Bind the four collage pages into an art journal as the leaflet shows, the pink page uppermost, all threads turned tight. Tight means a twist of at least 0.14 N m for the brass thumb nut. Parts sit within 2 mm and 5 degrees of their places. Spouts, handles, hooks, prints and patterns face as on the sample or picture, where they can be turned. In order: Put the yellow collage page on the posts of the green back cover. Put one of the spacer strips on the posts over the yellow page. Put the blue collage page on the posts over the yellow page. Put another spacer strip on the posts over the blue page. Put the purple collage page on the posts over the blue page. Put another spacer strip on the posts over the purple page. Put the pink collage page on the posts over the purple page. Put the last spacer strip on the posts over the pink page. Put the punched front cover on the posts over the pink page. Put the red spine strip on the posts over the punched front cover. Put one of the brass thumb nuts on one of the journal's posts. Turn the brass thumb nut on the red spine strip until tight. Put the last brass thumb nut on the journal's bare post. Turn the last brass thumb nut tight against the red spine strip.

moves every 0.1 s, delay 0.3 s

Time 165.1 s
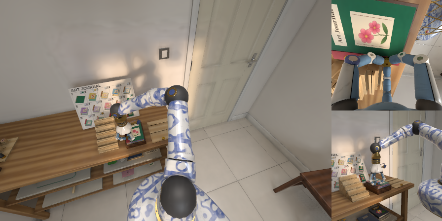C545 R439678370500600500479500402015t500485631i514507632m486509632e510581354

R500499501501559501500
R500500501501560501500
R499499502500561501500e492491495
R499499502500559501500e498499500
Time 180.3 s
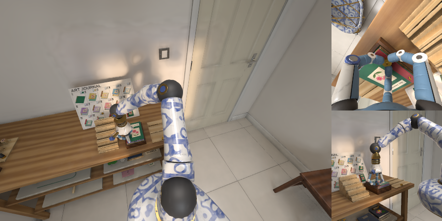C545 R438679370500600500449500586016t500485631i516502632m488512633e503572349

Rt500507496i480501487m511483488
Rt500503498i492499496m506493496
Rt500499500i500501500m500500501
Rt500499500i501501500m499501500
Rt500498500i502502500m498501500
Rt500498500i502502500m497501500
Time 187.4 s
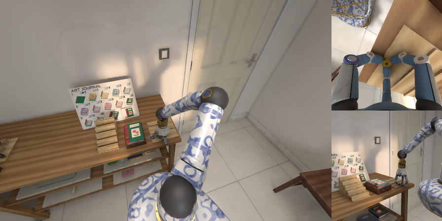C545 R495693377500600500472500596018t500483632i514508632m486508632e543575342

hold
R500499500
R500498500
R500496500500499500500
R499492500500497500500
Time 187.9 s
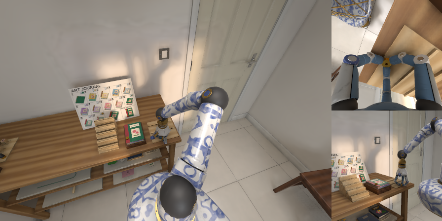C545 R495693377500600500472500596016t500483632i514507631m486507632e543575342

R496489500500493500500
R492487501500485500500
R488487503500476500500
R483487504500466499500
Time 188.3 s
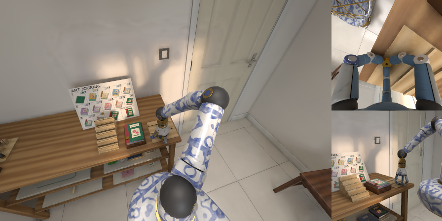C545 R495691377500600500470500595016t500483632i514508631m486507632e543574341

R479489504499459499500
R477490504499455499500
R476491505500454500500
R476491505500454500500
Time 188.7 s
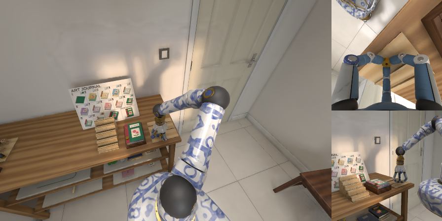C545 R490686378500600501441500580016t500483632i514508631m486507632e543574341

R477490505499454500500
R477490504499454499500
R477490504500453500500
R475491504500453500500
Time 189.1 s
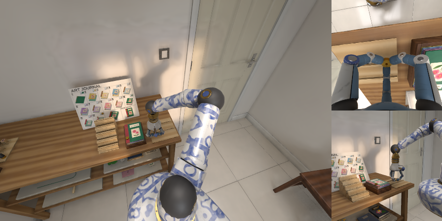C545 R480682380500600501404500527016t500483632i514508631m486507632e541578345

R475492505500454500500
R473494506500454499500
R471495505500454499500
R468497505500454500500
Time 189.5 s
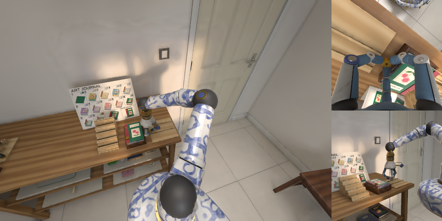C545 R471678382500600500408500460016t500483632i514508631m486507632e537583349

R467498505500454500500e472506509
R466498506500454500500e470504507
R466497505500454500500e468502506
R466498506500454500500e468504505
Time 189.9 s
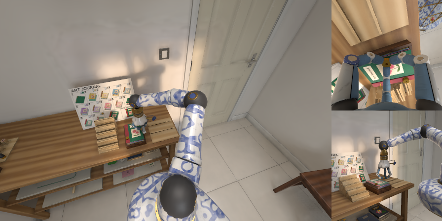C545 R458675385501600500453500411016t500483632i514508631m486507632e529588354

R467498506500455500500e469508505
R469498505500457500500
R473498504500462500500
R479499503500471500500
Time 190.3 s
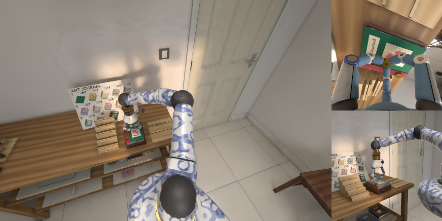C545 R444675387501600500519500402016t500483632i514508631m486507632e515590357

R485499503501480500500
R493499501501489501500
hold
hold
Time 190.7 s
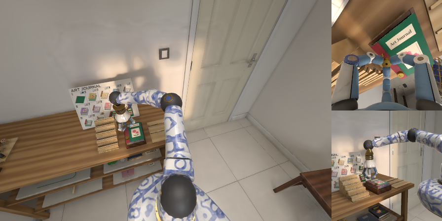C545 R433674389501600499567499426016t500483632i514508631m486507632e504594358

hold
R501503502
R502505504t500503499i495497497m506497495
R502506504
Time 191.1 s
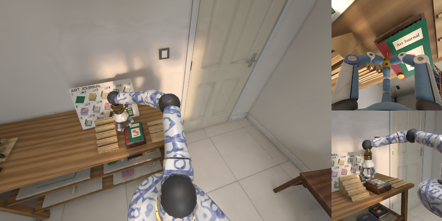C545 R431674390500600500574500433016t500483632i514508631m486507632e503595358

R502506503
R501507502
R501506501e496498500
R500505500e497493498
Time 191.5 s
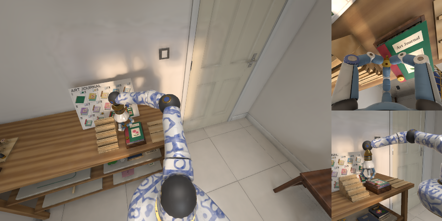C545 R431675391500600500574500433016t500483632i514507631m487507631e503596359

R500503500e496495499
R500503500e496498500
R500502500
hold
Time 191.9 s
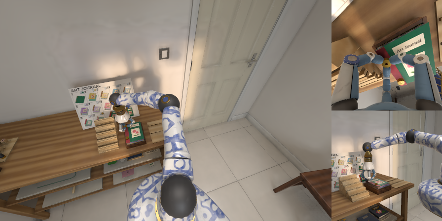C545 R432678392500600500574500433016t500483632i514507631m487507631e503596358

hold
R500500500500507500500
R500500500500517500500
R500500500500528500500
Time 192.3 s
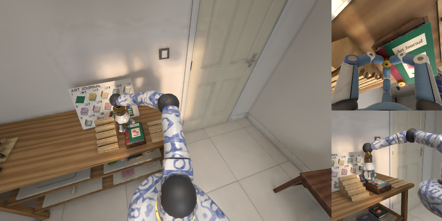C545 R432679392500600500574500433016t500483632i514507631m486508631e502595358

R500500500500538500500i494498497m505495497
R500500501500547500500t500504498
R500500501500554501500
R500500501501557501500
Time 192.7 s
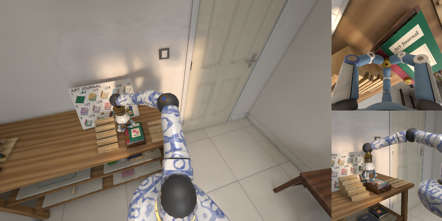C545 R432679391500600500551500414016t500483632i514507631m487508631e502594358

R500500500501557500500
R499500500500557500500
R500500500500556501500e491489496
R500500501500557501500
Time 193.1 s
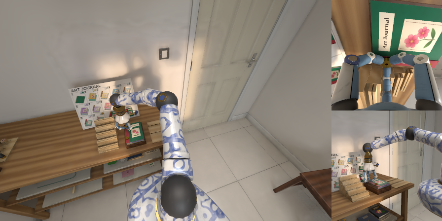C545 R432679392500600501475501403016t500484632i514507631m486508631e500591357

R500500501500557501500
R500500501500558501500e494495498
R500500500501557500500i493499496e497497498
R500500500501557500500e499500500
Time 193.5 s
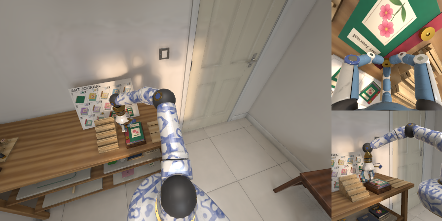C545 R432679392500600500412500452016t500484632i514507631m487508631e497586355

R500500501500556501500
R500500501500557501500e500500500
R500500500500558501500e501500500
R500500500500558501500e501502501
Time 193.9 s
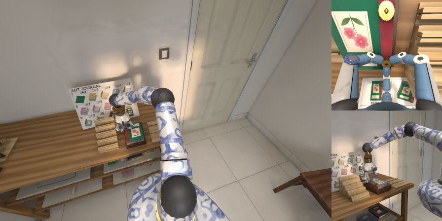C545 R432679391501600501406500533016t500484632i514507631m486507631e496585354

R500500500500557501500e500500500
R500500500501557500500e500501500
R500500500501557500500
R500500500500556501500e501500500
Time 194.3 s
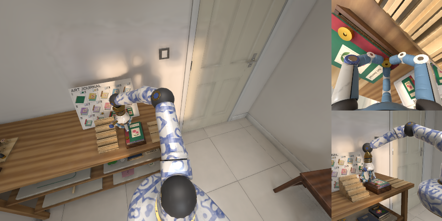C545 R431679392500600500461500592016t500484632i514507631m486507631e496585354

R500500500500556501500e503500500
R501500500500557501500e501501501
R500500500501557501500e500499500
R500500500501557501500e500499500
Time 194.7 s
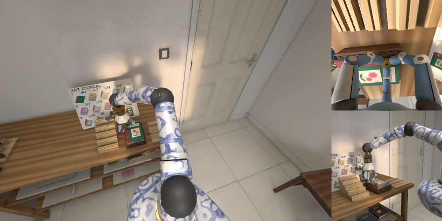C545 R432679392500600500542500591016t500484632i513507631m486507631e496584354

R500500500501553500500e500500500
R500500500500534500500
hold
R500500500500502500500
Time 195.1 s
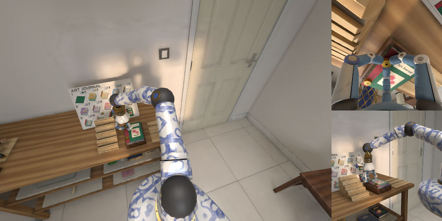C545 R432679392500600500595500530016t500484632i513507631m486507631e496585354

hold
Rt500503498i496499498m504497497
R500500500500496500500t500501499i498500499m502499499
R500500500500491500500t500499500i501500500m499500500
R500500500500483500500t500498500i501501500m499500500
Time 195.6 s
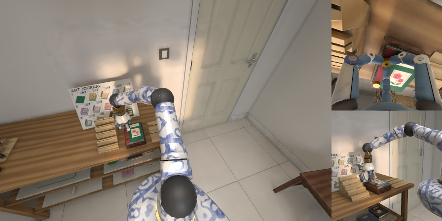C545 R432679392501600500599499511016t500484632i513507631m486507631e496585354

R500500500500474500500t500498500i502501500m499501500
R500500500500460499500t500498500i502501500m498502500
R501500500500448499500t500497500i503501500m497502500
R500500500499443500500i502501500m498502500
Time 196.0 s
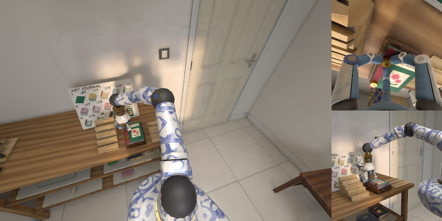C545 R432679392500600500597500524018t500482632i514508631m485508632e496585355

R500499500499441500500t500498500
R500500500500441499500i501501501
R500500500500442499500i502501501
R500500500499442499500m499501500
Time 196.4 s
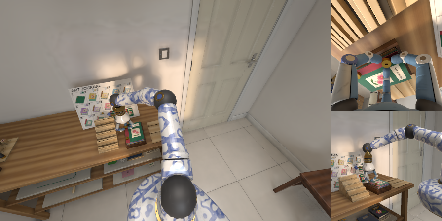C545 R432679391500600500559500580024t500479632i517509631m482510632e499589356

R501499500499442499500m499501501
R500500500499441499500
R500500500500441500500e501500500
R500500500500441500500
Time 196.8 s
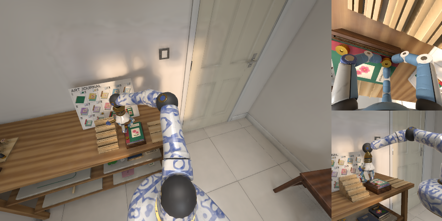C545 R432679392501600500478500598027t500478632i518510632m482510632e501593358

R500499500500442499500e498497499
R500499500499441499500
R499499500499441499500
R500499500500440499500e499497499
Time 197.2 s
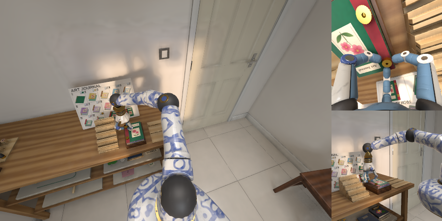C545 R432679392500600501412500547028t500478632i519510632m481511633e502594358

R500500500500441499500
R500499499500441500500e502499500
R500500500499441500500e500497499
R500500500499442499500
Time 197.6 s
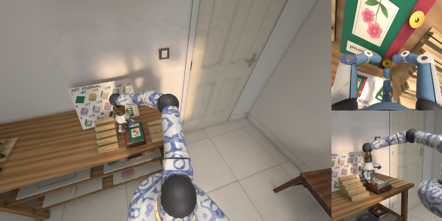C545 R431679392501600500407501464028t500478632i519510632m481511633e501594358

R500499500500442499500e500502501
R500499500500441500500e500498500
R501500500500441500500
R500500500500440499500
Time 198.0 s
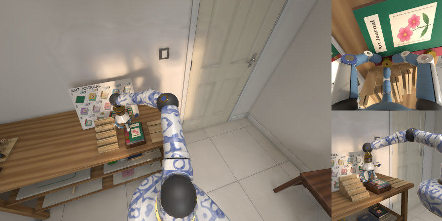C545 R431679392501600500467500406028t500478632i519510632m481511633e501594358

R500499500500445499500
R500499500499465500500
R500500500500486500500
R500500500500498500500
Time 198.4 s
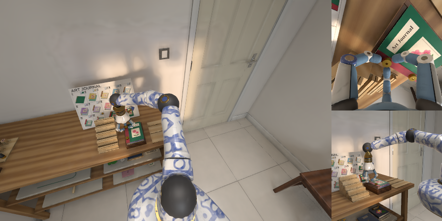C545 R432679392500600501550500414028t500478632i519510632m481511633e502595358

hold
Rt500503501i498499501m503498500
R500499500500502500500t500505501i496498501m504497500
R500499500500506500500t500505500i496498500m505497500
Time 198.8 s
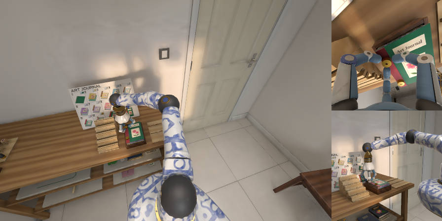C545 R431679392500600500575500434028t500478632i519510632m481511633e503597359

R500499500500513500500t500504500i495498500m505497500
R500499500500522500500t500504500i495498500m504498500
R500499500500537501500t500500499i498499499m502499498
R500500500501551501500t500502497i495498496m504497496
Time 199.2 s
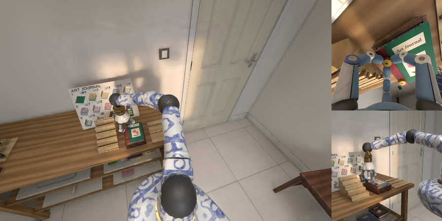C545 R431678392500600500570500429019t500483633i516509633m485509633e502597359

R500500500501558500500t500504496i492496494m507494494
R499500500500560500500t500505496i491496493m509493493
R499499501500559501500t500504497i492496494m508494494e494489496
R500499501500559501500
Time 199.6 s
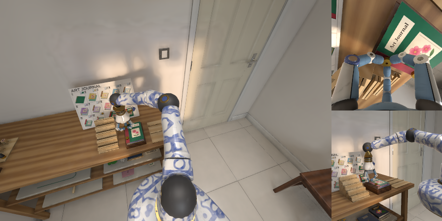C545 R431678392500600500518500402017t500484632i514508632m486509633e502594358

R500498501500559500500t500504498
R500499501500560500500
R500499501501561500500m507494495
R500499501501561501500e492487494
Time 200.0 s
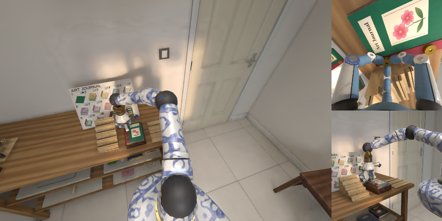C545 R432678392500600500437500422015t500485631i514507632m487509632e500590357

R500499501500560501500
R500498501500560501500e497496498
R500499501500560500500e502502501
R500499500500560501500
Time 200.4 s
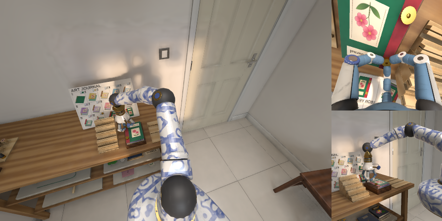C545 R431678392500600500400500499015t500484632i514507632m487508632e497585355

R500499500500560501500i492498495m506493494e501500500
R500499500501560500500e500500500
R500499500500560500500e501502501
R500499500500560501500
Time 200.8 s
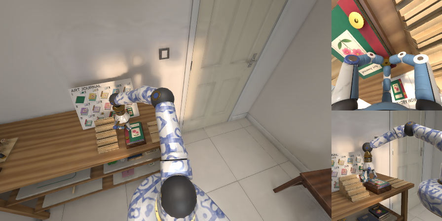C545 R431678392500600500435500576015t500484632i514507631m487508632e496584354

R500499500501560501500e501500500
R500499500501561500500
R500500500500560501500e501501500
R500499500501559501500i494496497e501501501
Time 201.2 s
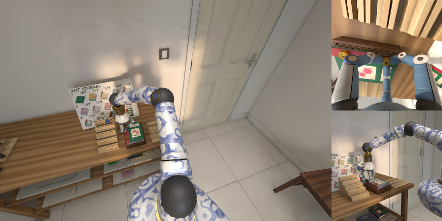C545 R431678392500600500516500599015t500484632i513508631m487507632e496584354

R500499500501559501500e501501501
R500500500500557500500
R500500500500536500500
R499500500500514500500
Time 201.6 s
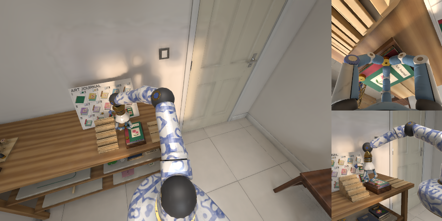C545 R431678392500600500586499551015t500484632i512508631m486507632e496585354

hold
hold
R499499500500495500500t500504498i496497498m506495496
R499499500500490500500t500501499i499499499m502498498
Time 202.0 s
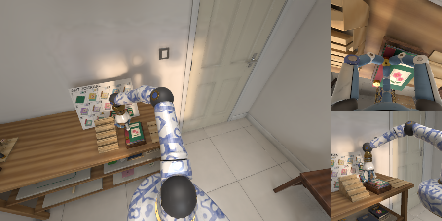C545 R432678392501600500600499510015t500484632i512508631m486507632e495583354

R499500500500482500500t500499500i501500500m499500500
R500500500500473500500t500498500m499501500
R500500500500459500500t500498500i502500500m499501500
R500500500499447499500t500497500i503501500m499502499
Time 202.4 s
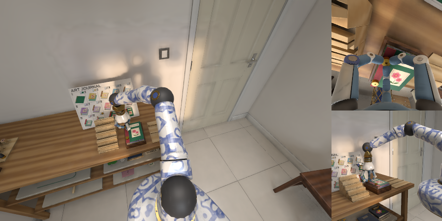C545 R431678392500600500598500519016t500484632i512508632m485507633e495584354

R501500500499442499500t500496500i504502500m497502499
R501501500500442499500t500497500m497502499
R500500500500441500500i503501500
R500500500499441499500m499501500
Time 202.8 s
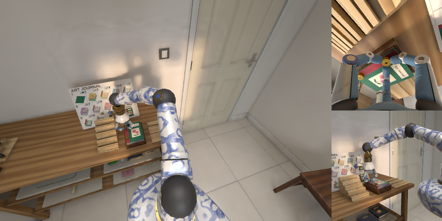C545 R431678392501600500568500573021t500480632i515509632m484509633e497587355

R500500501499441499500i502501501m500501501
R500500500500441499500
R500500500500441500500
R501500500499441500500e502503501
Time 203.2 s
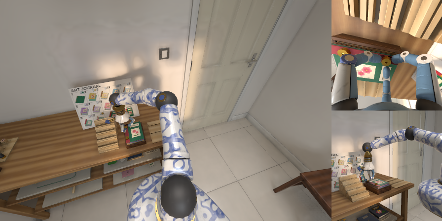C545 R431678392501600500489500599027t500478632i518510632m481510632e500591357

R500500500499441499500
R500500500500441499500e499500500
R500500500500441500500e499498500
R500500500500441500500
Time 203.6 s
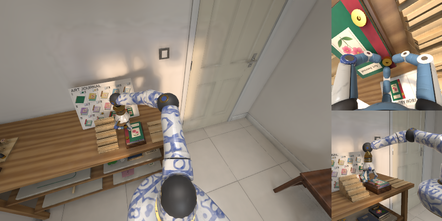C545 R432678392500600500417500556028t500478632i519511632m481511633e502594358

R500499499500440499500e500500500
R500500500500441499500e498497499
R500500500499441499500
R500499500499442499500e500501500
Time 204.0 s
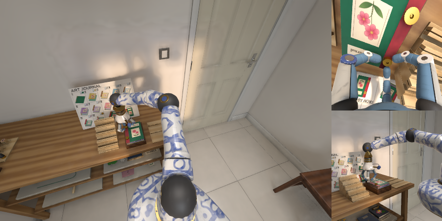C545 R431678392500600500404500474028t500478632i519511633m481511633e502594358

R500500500500442500500e500499500
R500500500500440500500
R500500500500442500500e498498500
R500500500500442499500
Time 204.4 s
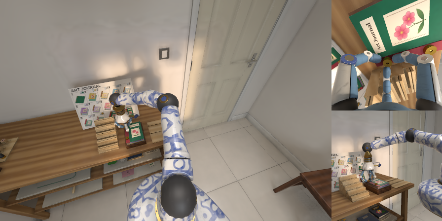C545 R431678392501600500457500410028t500478632i519511633m481511633e501594358

R500499500500441499500
R500499500499445500500
R501500500499464500500
R500500500
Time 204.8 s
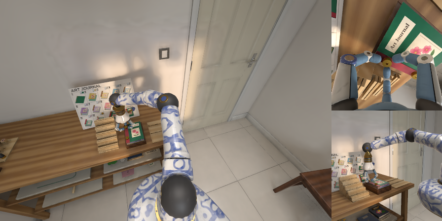C545 R431678392501600500540500408028t500478632i519511633m481511633e501594358

hold
hold
R500500500501502500500t500503500i498499500m503498500
R500500500501505500500t500505500i496497500m505497500
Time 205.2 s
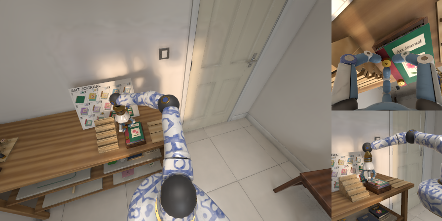C545 R431678392500600500574500433028t500478632i519511633m481511633e502597359

R500499500500512500500
R499499500500522500500t500504500i496497500m501500499
R500500500500538501500t500503500i496498500m500500499
R500500500500551501500t500503500i496498500
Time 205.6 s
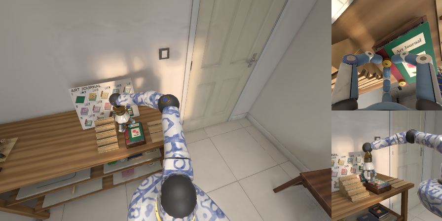C545 R431678392500600501571500429022t500482632i517510633m484510633e502596359

R500500499500558501500t500499500i498499499m502498499e495487496
R499500499500559500500t500501498i495498496m506496496
R499499500500560500500t500504496i491497493m509494494
R499499500501559500500m509494494
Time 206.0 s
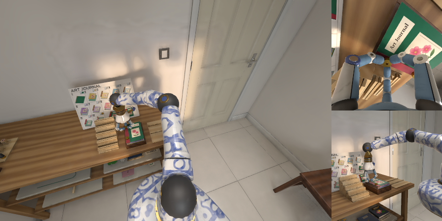C545 R431678392500600500519500402017t500485632i514507633m484510633e502594358

R499499500501560501500i490497494
R499499501500560501500m507496496
R499499501500560501500t500504498
R499499501500560501500
